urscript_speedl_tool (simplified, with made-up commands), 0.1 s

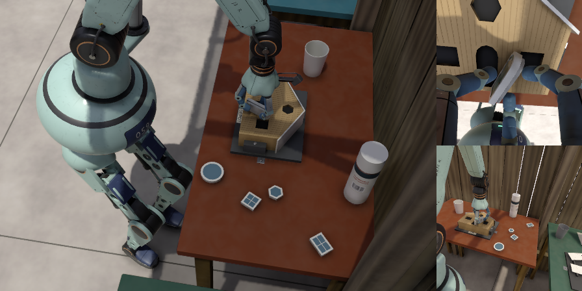R 110 1061 863, 0 100 0, -56 0 -83, 37, tips 0 -26 146, 23 13 147, -23 14 147. Base. Camera 1968, 0 82 57, 100 0 0

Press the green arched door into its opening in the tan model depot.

speedl(in_tool([0.001, -0.001, 0.005, 0.00, 0.00, 0.00]), a=5)
rq_move(228)
set_thumb([0.000, 0.023, 0.000])
set_index([-0.019, -0.011, -0.004])
set_middle([0.021, -0.016, -0.004])
set_base([0.000, 0.000, 0.00])
